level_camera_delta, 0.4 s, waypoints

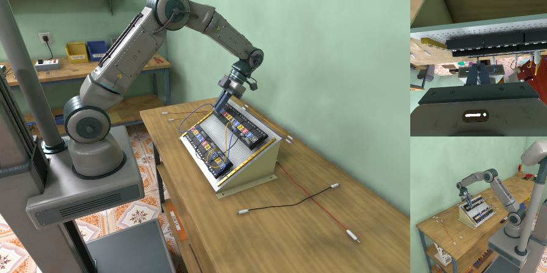R 52 401 817, -54 81 -25, 42 0 -91, 7. Base. Camera 564, 1 55 84, 100 -1 0

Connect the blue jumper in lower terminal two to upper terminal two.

R509515504499500500493
